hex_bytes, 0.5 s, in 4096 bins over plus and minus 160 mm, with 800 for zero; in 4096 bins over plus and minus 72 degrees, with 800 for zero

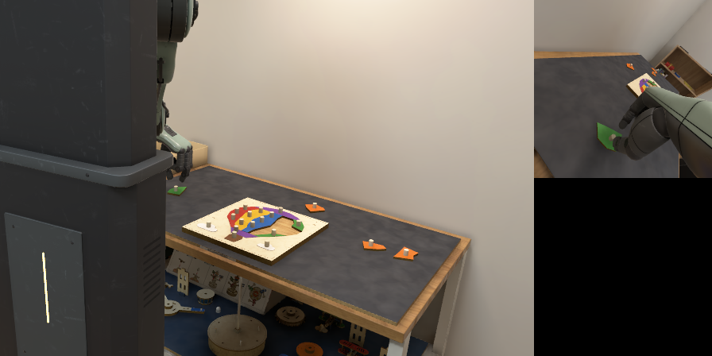R -240 513 1481, 0 100 0, 96 0 -28, 8, tips 19 37 148, 21 76 150, 8 52 90, -13 48 80. Base. Camera 579, 2 32 95, 100 -8 0

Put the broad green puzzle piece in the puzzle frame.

7FD7FF91D800800800EE1800800800800800800800800800800800800800800800
